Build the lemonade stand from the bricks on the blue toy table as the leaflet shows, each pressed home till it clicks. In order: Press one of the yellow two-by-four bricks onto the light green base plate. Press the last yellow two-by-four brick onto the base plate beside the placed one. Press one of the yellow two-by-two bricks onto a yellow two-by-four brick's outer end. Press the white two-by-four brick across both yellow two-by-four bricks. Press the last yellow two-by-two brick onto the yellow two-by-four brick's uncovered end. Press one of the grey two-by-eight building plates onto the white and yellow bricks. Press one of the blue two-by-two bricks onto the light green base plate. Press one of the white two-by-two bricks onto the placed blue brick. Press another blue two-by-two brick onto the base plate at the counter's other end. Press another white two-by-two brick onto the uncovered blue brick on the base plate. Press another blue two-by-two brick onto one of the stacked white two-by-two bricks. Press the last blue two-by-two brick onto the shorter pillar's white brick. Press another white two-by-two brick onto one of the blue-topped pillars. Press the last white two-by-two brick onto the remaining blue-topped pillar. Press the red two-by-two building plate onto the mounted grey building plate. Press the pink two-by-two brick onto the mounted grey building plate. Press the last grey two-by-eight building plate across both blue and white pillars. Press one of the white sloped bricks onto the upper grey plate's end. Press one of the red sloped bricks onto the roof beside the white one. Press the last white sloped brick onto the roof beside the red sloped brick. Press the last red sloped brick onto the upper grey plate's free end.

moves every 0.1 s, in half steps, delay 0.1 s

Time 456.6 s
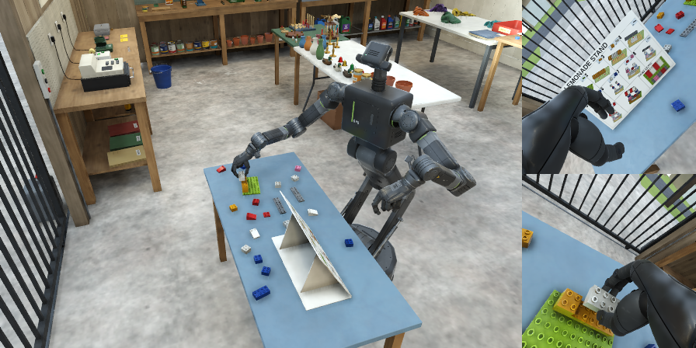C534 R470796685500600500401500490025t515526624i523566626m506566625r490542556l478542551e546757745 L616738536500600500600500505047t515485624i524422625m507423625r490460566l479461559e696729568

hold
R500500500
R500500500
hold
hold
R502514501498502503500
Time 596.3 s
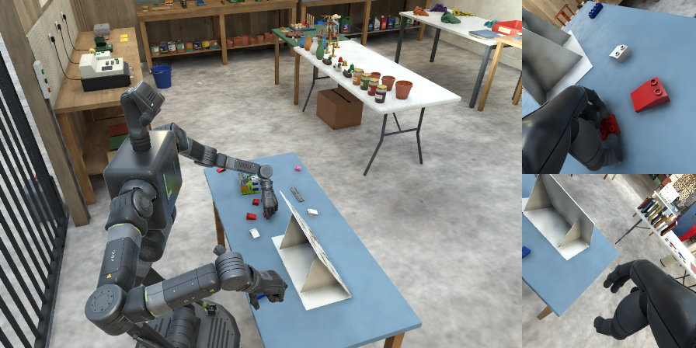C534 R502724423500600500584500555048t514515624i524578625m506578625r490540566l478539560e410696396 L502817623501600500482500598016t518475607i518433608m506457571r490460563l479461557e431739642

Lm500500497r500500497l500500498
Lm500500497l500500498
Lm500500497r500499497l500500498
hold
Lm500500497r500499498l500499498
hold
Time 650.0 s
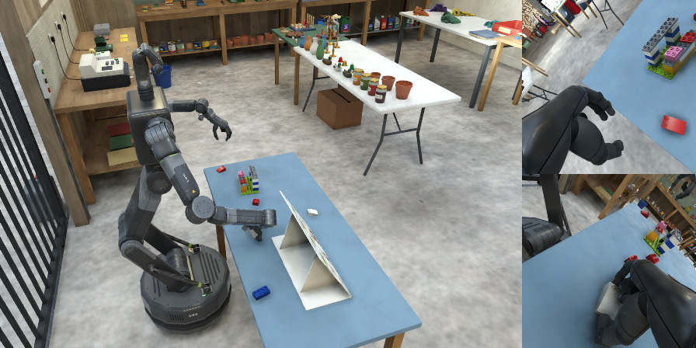C534 R488816588497600508454492589028t516517607i516577608m506543572r490540566l478539560e438739541 L439773748500600500401500512041t515481624i524426625m506425625r490460566l479461560e338724758

Rt501506499i501494498m500500501r500500499l500500499
Rt501512497i502488495m500500498r500500497l501500497
Rt501516496i503483494m500500497
Ri502484494m500500497r500500497l501501497
Ri502485495m500500497r500500497
R499492497499504502500m500500497r500500497l500500498
R499460497499512502500m500500497r500500497l500500498
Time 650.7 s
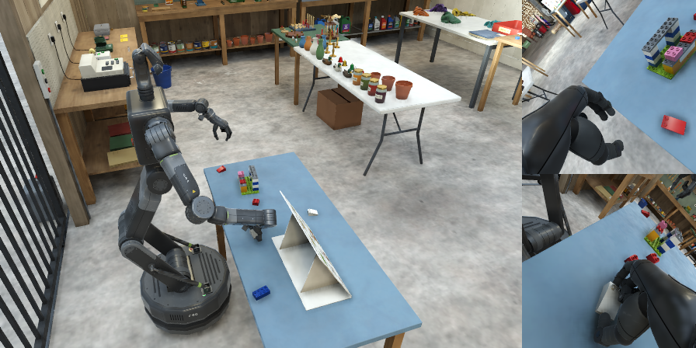C534 R488816588497600507454492589027t516518607i516575607m506545569r490540561l479540556e438739541 L439773748500600500401500512041t515481624i524426625m506425625r490460566l479461560e338724758

R501418498499526502500e477462442
R500382500500540500500t501517494m500500497r500501497l500501498 L500498500
R502366507498550499500
R509364524498554499500
R522382554499554502500m500500498r499501499l500501498
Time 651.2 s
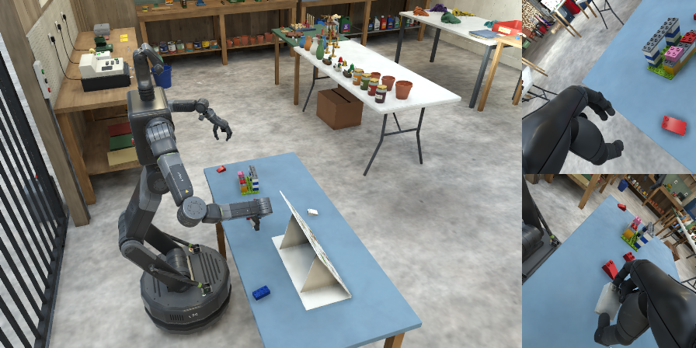C534 R488795587499600506478494597027t516518608i516575607m506545565r490541557l479540553e432729527 L439773747500600500401500512041t515481624i524426625m506425625r490460566l479461560e338724758

R536414588499554502500
R549448613499554502500
R555474626498554499500r500502499
R556490630498554499500
R556498630498556499500
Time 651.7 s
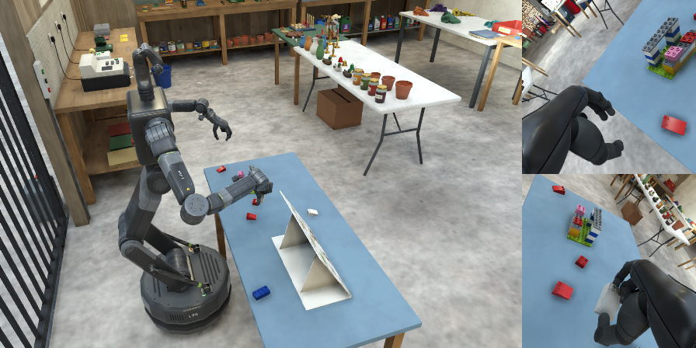C534 R497776609501600504524496597027t517518608i516575607m506545563r490542556l478541551e438729530 L439773748500600500401500512041t515481624i524426625m506425625r490460566l479461560e338724758

R547500631499556502500
R533500635497556501500
R509500638498554499500
R481500635498554499500
R450502627497554501500
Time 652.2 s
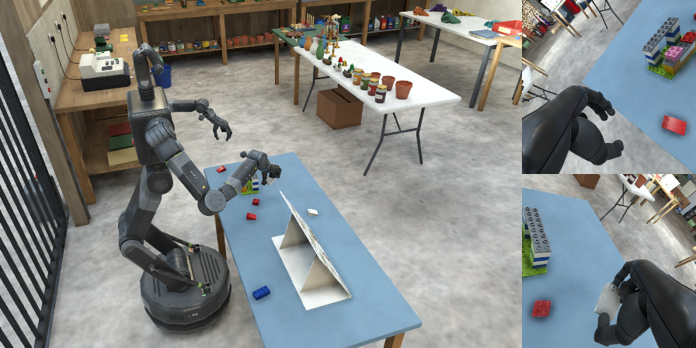C534 R507775643501600502566498575027t517518608i516575607m506545563r490543556l478541551e448743560 L439773748500600500401500512041t515481624i524426625m506425625r490460566l479461560e338724758

R426504617497556501500
R413520604497556501500e463538618
R414542594497554501500e458528606
R433562568497546501500e457520585
R462568538497534501500e459516554
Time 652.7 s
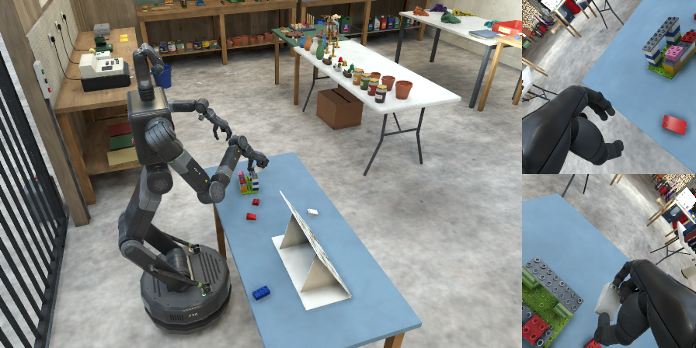C534 R490779671500600501593500536027t517518608i516575607m506545563r490543556l478541551e441754590 L439773748500600500401500512041t515481624i524426625m506425625r490460566l479461560e338724758

R485556512499522502500e472510527
R497528501
hold
Rt500517493i502486496
hold
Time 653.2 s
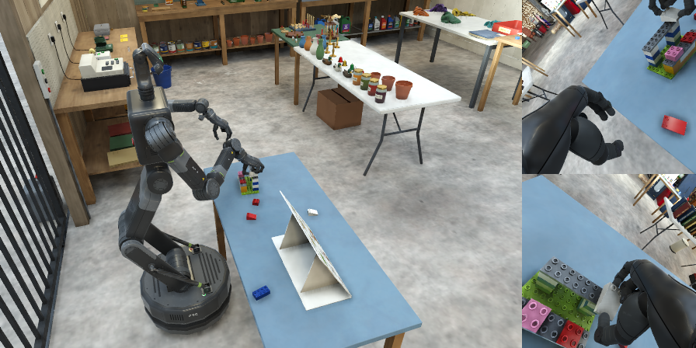C534 R485790677499600500598501520027t517518608i516575607m506545563r490543556l478541551e435756597 L439773748500600500401500512041t515481624i524426625m506425625r490460566l479461560e338724758

hold
R500502500496500499500
R500506500494502498500
R500508500
R503508499
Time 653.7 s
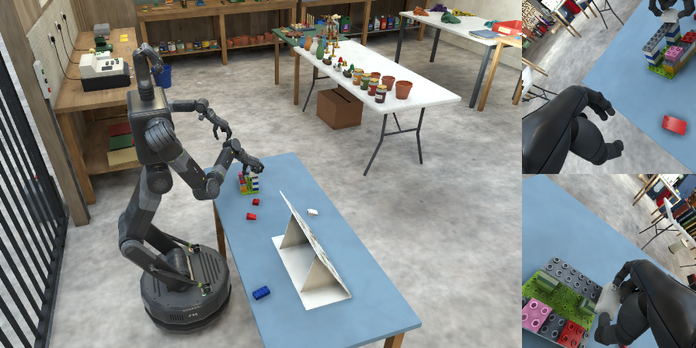C534 R485790677500600498598500520026t516519608i516575608m506545563r490543556l478541551e435756598 L439773748500600500401500512041t515481624i524426625m506425625r490460566l479461560e338724758

R501508498
R501508498
hold
Rt502508499i502489496
Rt502503502i501491498m500500501r500500501l500500501
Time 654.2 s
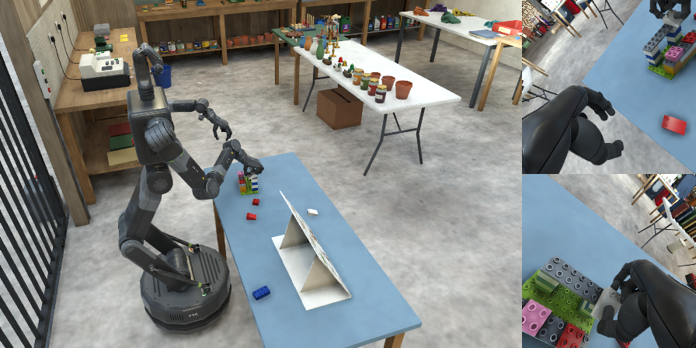C534 R485792677500600498598500519013t516529603i517569606m506545563r490543556l478541551e435756599 L439773748500600500401500512041t515481624i524426625m506425625r490460566l479461560e338724758

Rt502499503i501494498m500500502r500499502l501500502
Rt501496503i500498499m500499503r500499503l501499503
R499504497t500499501i500499499m500500501r500500501l500500501
R498498499t500501499i500501500m500500498r500501498l499500499
R498492499t500501499r500500498
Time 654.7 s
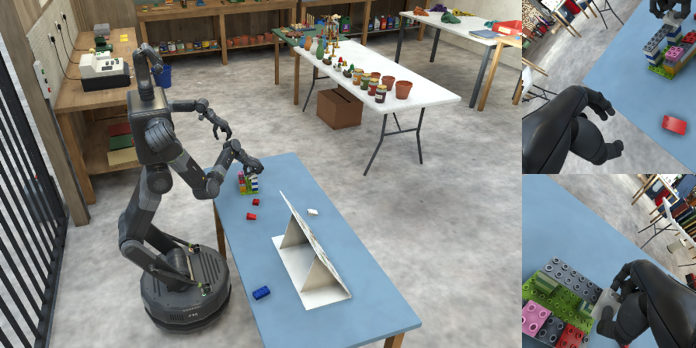C534 R485791677500600498598500519014t517528604i517568607m506544565r490542558l478541553e435756599 L439773748500600500401500512041t515481624i524426625m506425625r490460566l479461560e338724758

R500486500t500499499i500502500r500500498
R501478498t499497500i499503500l500500499
R501472498t499496501m500500504r500499502l501500501
R501474498t500496503i500502501m500500506r500499504l501500503
R501484498t501496503m500500506l501499503
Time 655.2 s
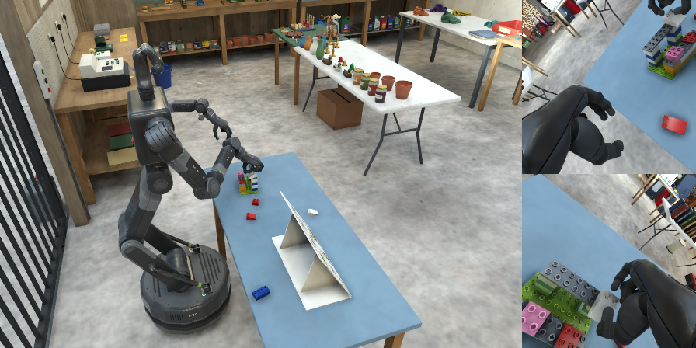C534 R485788677500600498598500519017t516526603i517571607m506544564r490542557l477541551e436755599 L439773748500600500401500512041t515481624i524426625m506425625r490460566l479461560e338724758

Rm500500506r500499506l501497504
Rm500499505l501498503
Rt500499500r500499505l501499503
Rm500500502r500500502
Rr500500502l500500502
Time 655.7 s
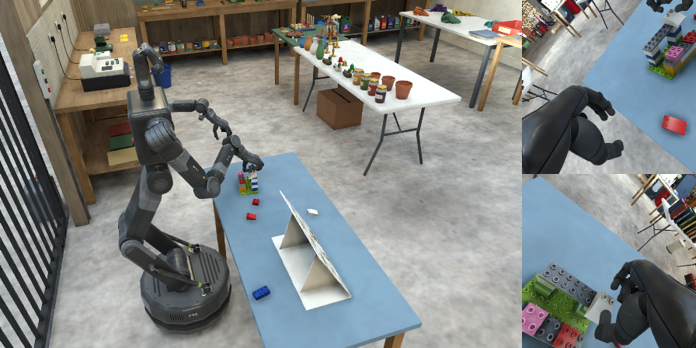C534 R485786677500600498598500519021t517522606i517572608m506543573r490540564l479538557e436755600 L439773748500600500401500512041t515481624i524426625m506425625r490460566l479461560e338724758

Rr500500501
hold
Rl500501501
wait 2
R485480493t499495501i499506500
R470462490501502503500t498489508i498511508
R454468485502502507500t499486514i498515516
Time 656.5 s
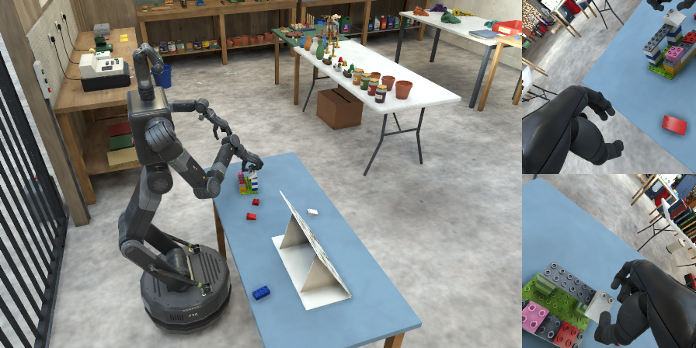C534 R483784677500600498598500519027t516518607i516576608m506544574r490540566l479539560e436755600 L439773748500600500401500512041t515481624i524426625m506425625r490460566l479461560e338724758

R452486486503504509500t499488514i499508513
R466498489i501503506
Ri500501501
R501500498499500502500
Ri500501500
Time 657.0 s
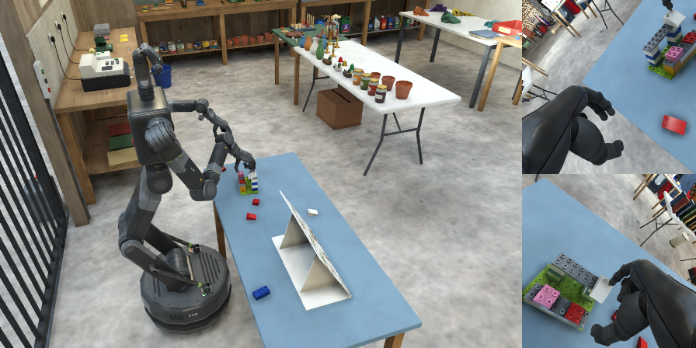C534 R475781675496600499598504517047t515504623i515589624m506544574r490540566l479539560e432757598 L439773748500600500401500512041t515481624i524426625m506425625r490460566l479461560e338724758

hold
R497498497e506498500
R491500497
R491504497
R494510498
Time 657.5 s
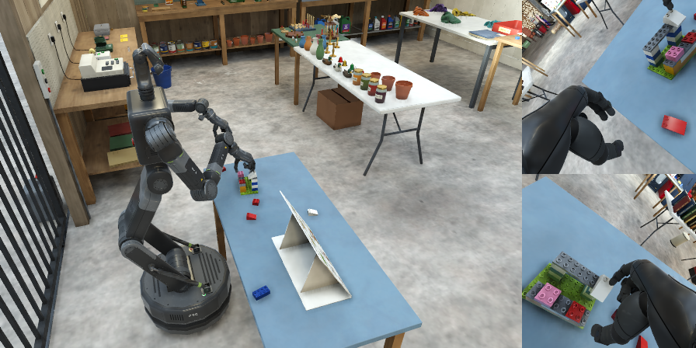C534 R474781675495600499598505517047t515504623i515589624m506544574r490540566l479539560e433757598 L439773748500600500401500512041t515481624i524426625m506425625r490460566l479461560e338724758

R499510497
R501510498499500502500
R503512497
R505516497499500502500
R507518498499500504500
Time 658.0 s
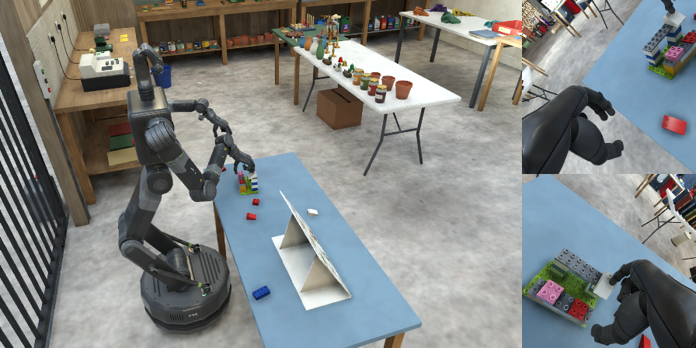C534 R474784674494600499598506517047t515504623i515589624m506544574r490540566l479539560e432758598 L439773748500600500401500512041t515481624i524426625m506425625r490460566l479461560e338724758

R508522496
R506524496496500505500
Ri500503501
hold
Ri500505501
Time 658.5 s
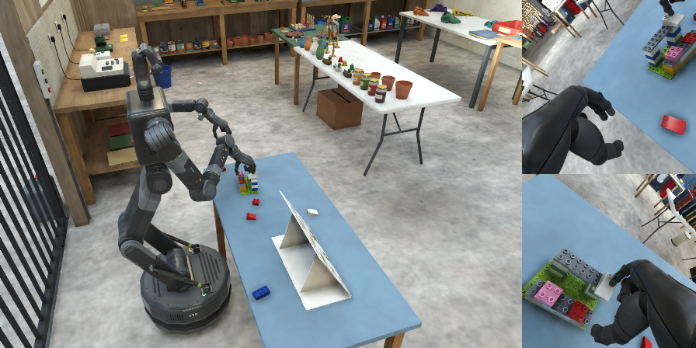C534 R475785675495600499598506517046t515504623i515586623m506544574r490540566l479539560e432758598 L438773748500600500401500512041t515481624i524426625m506425625r490460566l479461560e338724758

hold
Ri501506501
Ri501507501
R500518494t501501498i501502496
R501500496499500504500t500505493i500499493
R504480499500500500500t500505493i500497493
R504466501t500505493i500497495
R501468496t500506499i500494499m500500499r500500499l500500499
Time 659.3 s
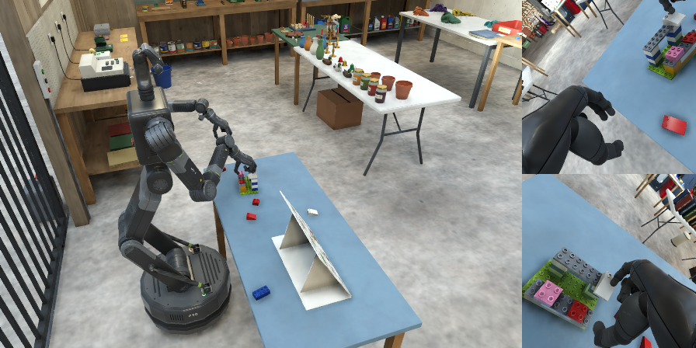C534 R475784675495600498598505517040t515509617i515584618m506544574r490540566l479539560e432758598 L439773748500600500401500512041t515481624i524426625m506425625r490460566l479461560e338724758

R501468485501502503500t500501497i500499497m500500501r499500500l501500500
R505468466501504503500t500504499i500496500m500500499r500500499l500500499
R511496428499508502500t500508498i501492499m500500497r500500497l500500497e501506446
R516530394499510502500t500498499i500502499m500500501r500500501l500500501
R518550375499512502500m500500502r500500501l500500501
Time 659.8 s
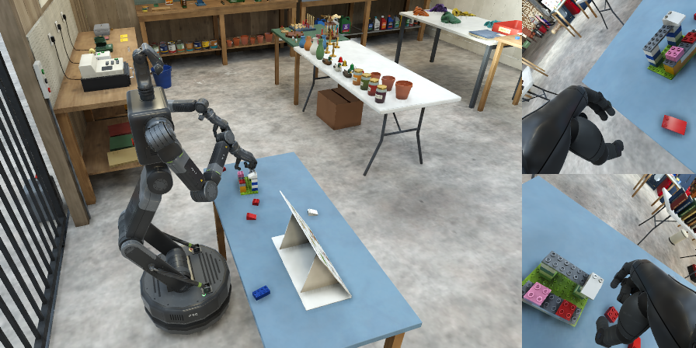C534 R476778668494600499599506514030t515516613i515577615m506544573r490540565l478539558e433758594 L439773748500600500401500512041t515481624i524426625m506425625r490460566l479461560e338724758

R517554373499512502500m500500502
R517556373499512502500
R517558377500512500500e467488390
R519562380500512500500
R518564388499510502500
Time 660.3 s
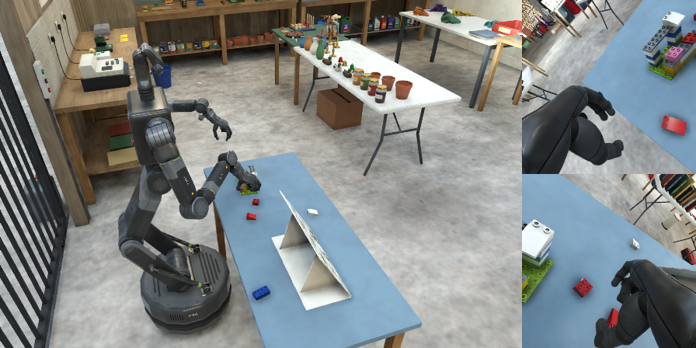C534 R481792637493600500600507504037t515511613i515582614m506544574r490540566l478539559e425758566 L439773748500600500401500512041t515481624i524426625m506425625r490460566l479461560e338724758

R512564418499508502500
R507556447500506500500
R504536476
hold
R502500501500500500500
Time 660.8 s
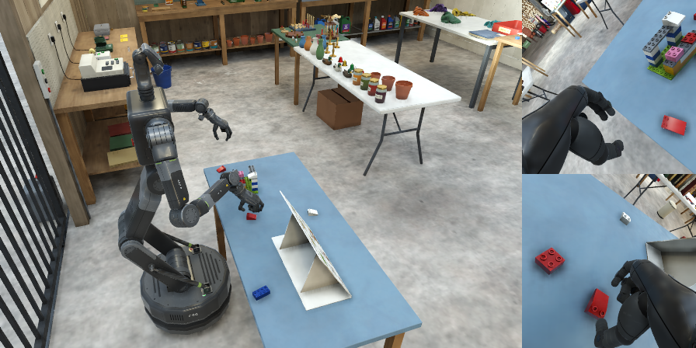C534 R483806619492600500600508498037t515511613i515582614m506544574r490540566l478539559e419755552 L439773748500600500401500512041t515481624i524426625m506425625r490460566l479461560e338724758

hold
hold
hold
R501504498
R501512498500502500500
R501526498
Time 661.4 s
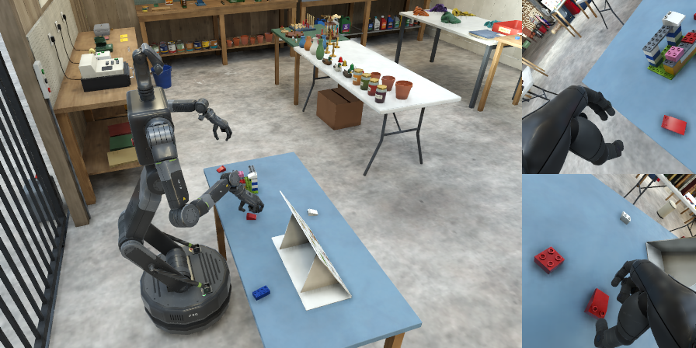C534 R483806619492600500600508498037t515511613i515582614m506544574r490540566l478539559e419755552 L439773748500600500401500512041t515481624i524426625m506425625r490460566l479461560e338724758

R500534500
R500534500
R501528498
R501520498
R503512499
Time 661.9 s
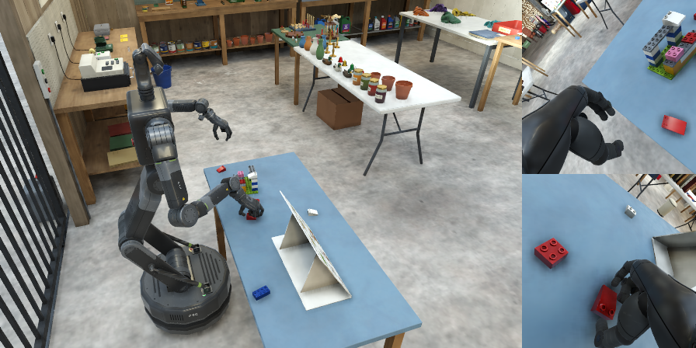C534 R483813619492600500600508497037t515511613i515582614m506544574r490540566l478539559e417756554 L439773748500600500401500512041t515481624i524426625m506425625r490460566l479461560e338724758

hold
R500504500
hold
hold
R501510498t501506494i501495495
R501516498
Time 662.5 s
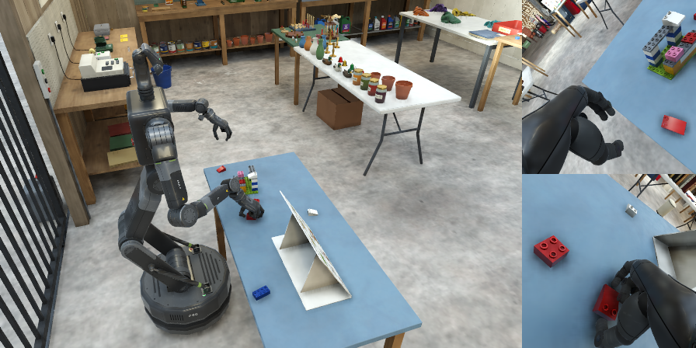C534 R483815619493600500600507497037t515511613i515582613m506544574r490540566l478539559e417756554 L439773748500600500401500512041t515481624i524426625m506425625r490460566l479461560e338724758

R498514499
R498508499t500503499
Rt500505500i501496500m500500499r500500499
Rt500511499i501489498m500500497r500500497l501500497
Rt501515497i502485496
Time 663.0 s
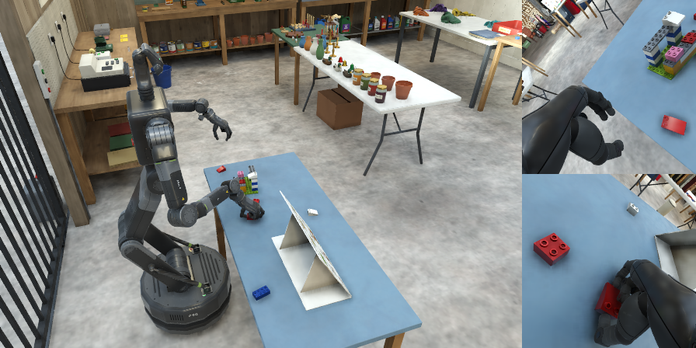C534 R483816619493600500600507497027t516518607i516577607m506544574r490540565l478539559e417757555 L439773748500600500401500512041t515481624i524426625m506425625r490460566l479461560e338724758

Rm500500497r500500497
Rt502516495i503483495m500500497r500500497l501501498
Rm500500497l501501498
Rt501515495m500500497r500500497l500500498
R500486500i502484495m500500497l500500498e509494492
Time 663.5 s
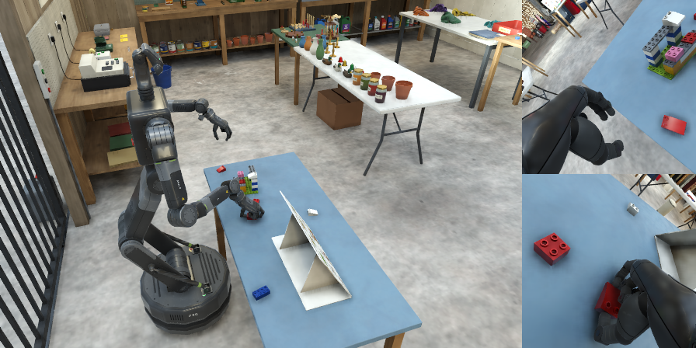C534 R483816619493600500600507497026t517519607i517577607m506544569r490540561l479540555e417757555 L439773748500600500401500512041t515481624i524426625m506425625r490460566l479461560e338724758

R498454499500500500500m500500497r500501497l500500498
R503412499501500498500
R501382498499500496500i503483494m500500497l500501498
R503366499500500494500r499501499
R500362500500500494500e534486494
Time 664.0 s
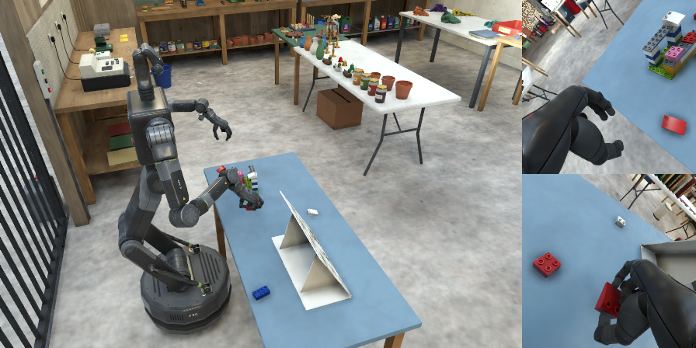C534 R483798619495600500600505497026t517520607i516577608m506544564r490541557l478541552e419755552 L439773748500600500401500512041t515481624i524426625m506425625r490460566l479461560e338724758

R501374498500500494500m500501499r500501499l500501499e538488500
R501400498499500496500e536490506
R501436498499500497500
R503468499
hold
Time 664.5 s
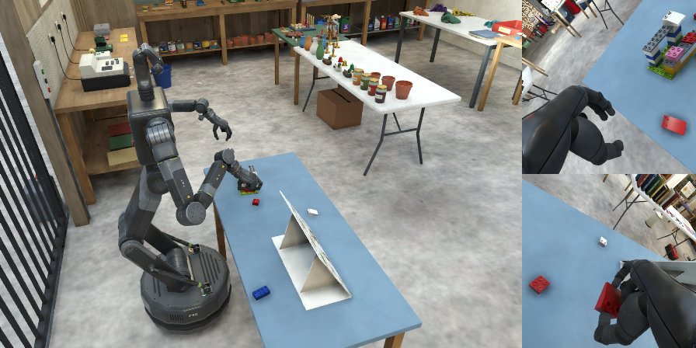C534 R483773619500600500600500497026t517520607i516577608m506545563r490542556l478542551e426752552 L439773748500600500401500512041t515481624i524426625m506425625r490460566l479461560e338724758

hold
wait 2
B499500501
B495502509
B486507524
B476511542
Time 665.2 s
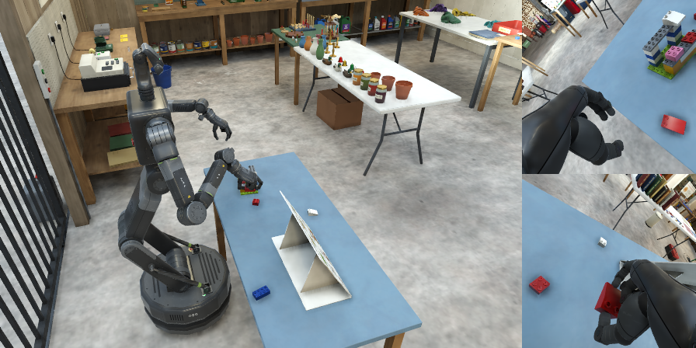C534 R483773619500600500600500498026t517520607i516577608m506545563r490542556l478542551e427752552 L438773748500600500401500511041t515481624i524426625m506425625r490460566l479461560e336724758

R491494501 B468514556
B462516565
B459517569
B460517567
B465515561
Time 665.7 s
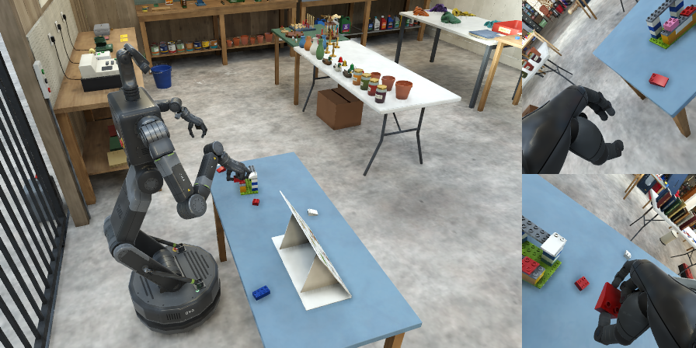C534 R466773641500600500598500517026t517520607i516577608m506545563r490542556l478542551e425752564 L396773758500600500400500491041t515481624i524426625m506425625r490460566l479461560e295724748

B472512550
B481508534
B490505518
B500501511
B509499520
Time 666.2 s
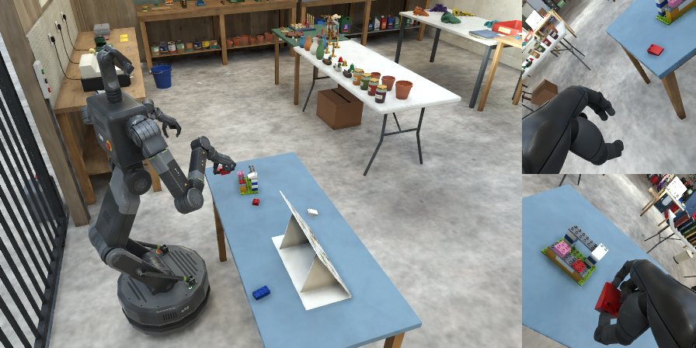C534 R450773655500600500595500533026t517520607i516577608m506545563r490542556l478542551e422752573 L363773760501600500403501476041t515481624i524426625m506425625r490460566l479461560e265724734

B516498537
B521498552
B525499563
B527499569
B526499568
